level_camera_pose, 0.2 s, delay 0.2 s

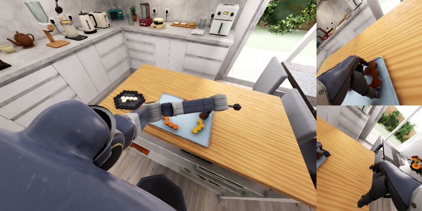R 497 280 158, 0 100 0, 58 0 81, 96, tips 15 -12 123, 21 106 124, 4 106 125, -13 107 122, -28 104 102. L 303 551 416, 0 100 1, -21 1 -98, 61, tips 15 5 124, 15 -98 126, 6 -44 74, -10 -40 66, -21 -39 60. Base. Head 35 50. Camera 1435, 0 76 65, 100 0 0
R624570290500600500558500581096t500500500i500500500m500500500r500500500l500500500 L576638354500600501479501402061t500500500i500500500m500500500r500500500l500500500 B500500500 E500500

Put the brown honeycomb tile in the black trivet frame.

L576638354501600501479501402047t500489500i500510500m500500499
